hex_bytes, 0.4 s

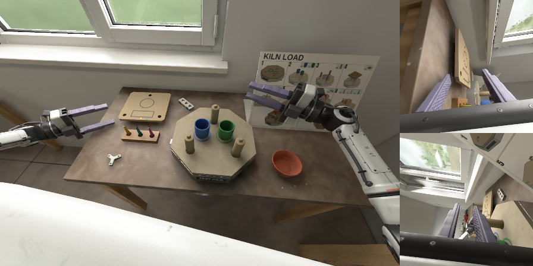R 176 318 421, -86 0 50, 0 100 0, 32. L -394 462 447, 83 14 54, 12 -99 8, 76. Base. Camera 523, 0 80 60, 100 0 0

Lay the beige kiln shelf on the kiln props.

800800800800800800BF980A7F598C800800800679800800800
